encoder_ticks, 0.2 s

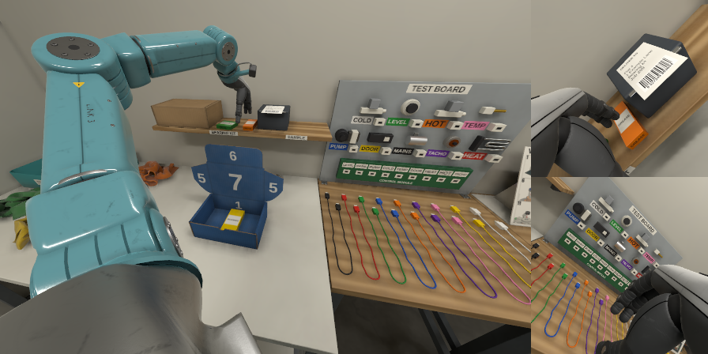R joints 67 40 -35 124 54 -81 28, 524 -126 1088, 29 19 -94, 79 51 35, 36, tips 15 22 124, 21 72 125, 5 72 126. L joints 11 120 -1 78 98 -65 34, 454 642 1173, 0 2 -100, -75 -66 -2, 96, tips 15 13 123, 21 -106 124, 4 -106 125. Torso joints 268. Base. Head 54 34. Camera 136 72 1342, 49 67 -56, 81 -59 0
2813,2503,1650,3458,2666,1132,2370,36,15,22,124,21,72,125,5,72,126,2177,3409,2040,2935,3161,1305,2432,96,15,13,123,21,-106,124,4,-106,125,268,0,0,2048,2662,2434

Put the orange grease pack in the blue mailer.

2812,2503,1650,3457,2667,1133,2369,36,15,21,124,21,72,125,5,72,126,1966,3429,2158,2747,3225,1341,2368,96,15,13,123,21,-106,124,4,-106,125,268,0,0,2048,2662,2434
